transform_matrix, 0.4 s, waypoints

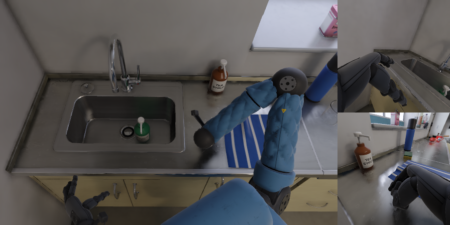R 444 -409 47, 49 -29 -83, -44 -90 5, 0, tips 23 44 81, 23 47 124, 6 44 75, -13 40 67. L 563 107 71, 44 -70 -56, -89 -43 -16, 96, tips 17 13 122, 29 -106 123, 6 -107 125, -18 -107 121. Camera 204 120 891, 39 -42 -82, -71 -70 3
right matrix: 0.756 -0.439 0.486 0.444 -0.338 -0.897 -0.285 -0.409 0.561 0.051 -0.826 0.047; gripper: 0.000; thumb: 0.023 0.044 0.081; index: 0.023 0.047 0.124; middle: 0.006 0.044 0.075; ring: -0.013 0.040 0.067
left matrix: 0.134 -0.886 0.443 0.563 -0.570 -0.435 -0.697 0.107 0.811 -0.159 -0.564 0.071; gripper: 0.096; thumb: 0.017 0.013 0.122; index: 0.029 -0.106 0.123; middle: 0.006 -0.107 0.125; ring: -0.018 -0.107 0.121

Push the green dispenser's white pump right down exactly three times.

right matrix: 0.762 -0.439 0.476 0.446 -0.338 -0.897 -0.287 -0.409 0.552 0.058 -0.832 0.034; thumb: 0.024 0.044 0.081; index: 0.024 0.047 0.124
left matrix: 0.146 -0.889 0.435 0.566 -0.568 -0.435 -0.698 0.107 0.810 -0.145 -0.568 0.057
